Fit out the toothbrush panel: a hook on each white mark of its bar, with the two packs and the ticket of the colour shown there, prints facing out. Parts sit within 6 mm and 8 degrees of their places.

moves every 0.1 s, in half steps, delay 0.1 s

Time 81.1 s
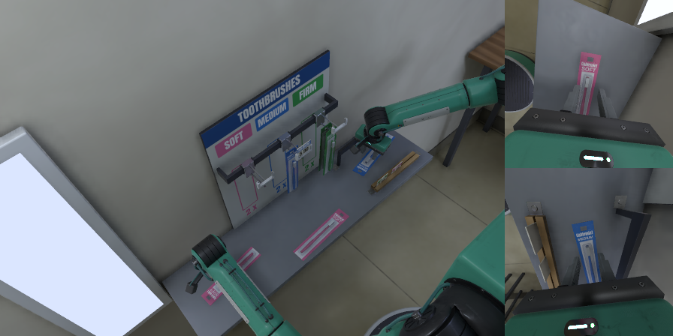C553 R571788475501598517425489565034e659704459 L439789367491599506430489570035e504758296

R499538501
R500538503499502501497
R500532500
R503524500500500500497
R501514499
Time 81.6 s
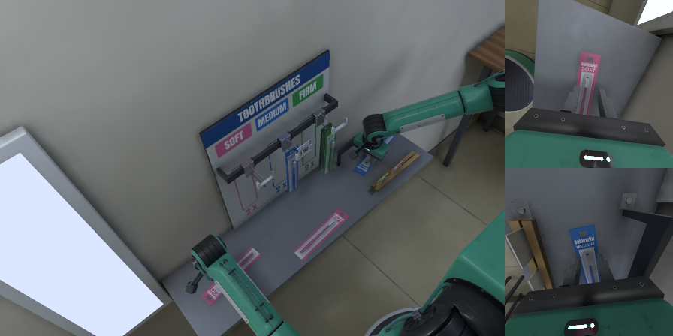C553 R570798476501599516425490566028e657708458 L439789367491599506430489570035e504758296

hold
hold
R501496499501500501497
hold
R501498499500500500497
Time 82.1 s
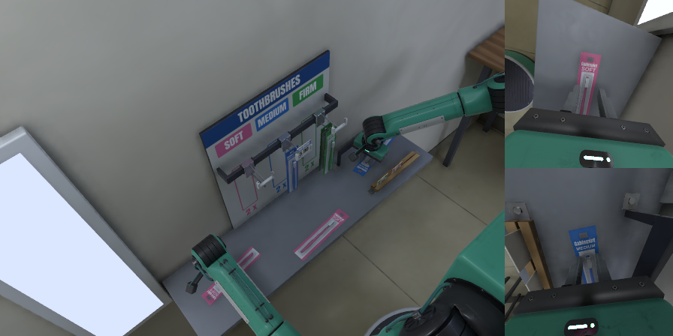C553 R570799476501599517425489566025e657709458 L439789367491599506430489570035e504758296

hold
R501498499500500500497
hold
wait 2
R501484499500504500500
R501468499500508500500
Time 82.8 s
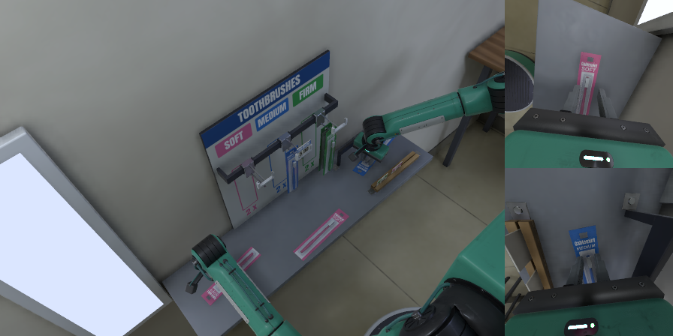C553 R570799476501599517425489566022e657709458 L439789367491599506430489570035e504758296

R501462496500518503500
R503466492500528503500
R502466487501534504500
R502462482501536507500
R502460476501536510500
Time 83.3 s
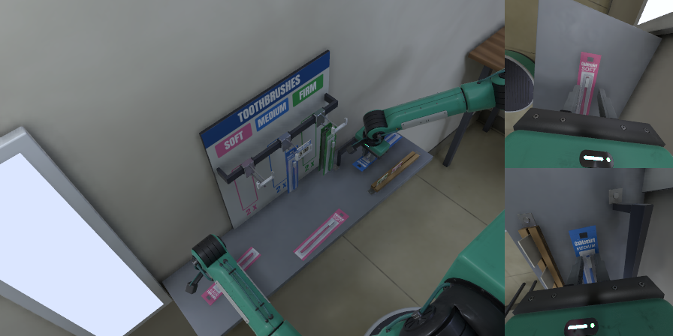C553 R571791474502599517439488579022e659707459 L439789367491599506430489570035e504758296

R503458472501536510500
R499456467503536511500
R498454463504536513500e513490502
R497452456505534514500
R494450453505532517500
